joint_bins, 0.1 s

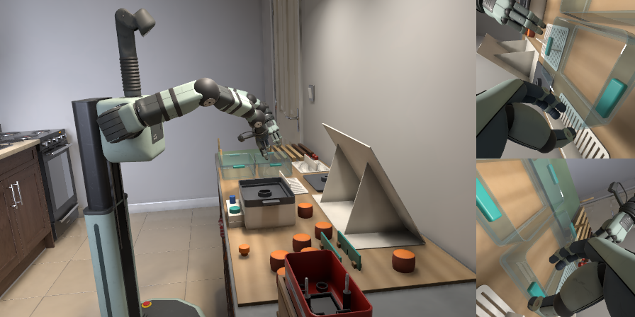R joints 110 -8 55 69 17 -21 -93, 531 177 115, 29 4 -96, -12 99 1, 51, tips 13 8 104, 20 71 105, 5 71 105, -9 34 55. L joints 119 54 33 65 16 -51 -139, 589 404 117, 40 4 -91, -11 99 -1, 22, tips 12 -22 104, 20 -56 105, 5 -56 105, -8 -34 56. Torso joints 752. Base. Camera 553 -1310 462, -9 97 -23, 100 8 -6

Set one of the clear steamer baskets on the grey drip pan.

128 127 128 126 128 127 128 160 128 128 128 128 128 128 128 128 128 128 128 128 127 128 128 127 128 128 128 70 128 128 128 128 128 128 128 128 128 128 128 128 128 128 128 128
